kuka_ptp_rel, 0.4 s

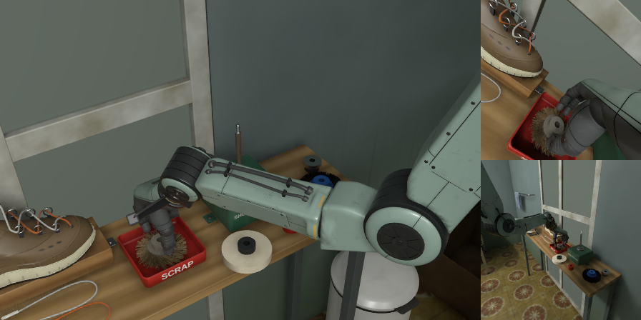R joints -27 12 76 -22 -57 38, 617 221 52, 0 0 -100, 100 -6 0, 57, tips 20 18 149, 30 94 150, 8 94 150, -13 48 79. Torso joints 787. Camera -111 525 827, 65 -45 -61, -58 -82 -2

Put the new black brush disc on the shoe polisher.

PTP_REL {A1 2.66, A2 -6.41, A3 16.64, A4 4.39, A5 -8.33, A6 -8.46}
GRIP(57.5)
